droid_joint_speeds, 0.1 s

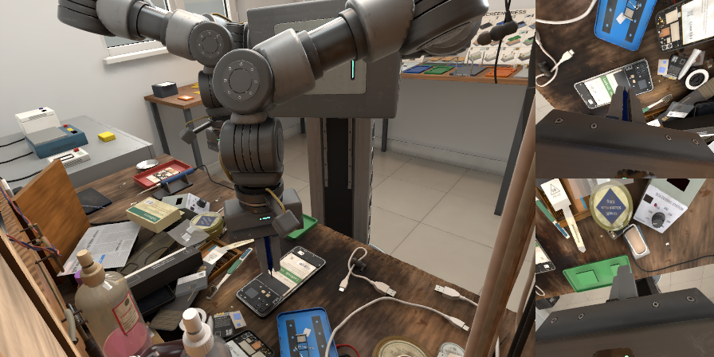R joints 112 18 -111 136 -66 5 50, 367 -140 92, 0 0 -100, -42 -91 0, 0. L joints 103 -3 -115 75 -68 19 21, 562 15 60, 0 -1 -100, 54 -84 0, 8. Torso joints 618. Base. Camera 915 199 425, -80 -38 -47, -37 92 -11

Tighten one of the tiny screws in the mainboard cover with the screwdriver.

[0.01, 0.01, 0.01, 0.01, 0.00, 0.01, 0.01, 1.00, -0.12, 0.02, 0.21, -0.13, -0.19, -0.14, 1.82, 1.00, -0.004, 0.000, 0.000, 0.00]
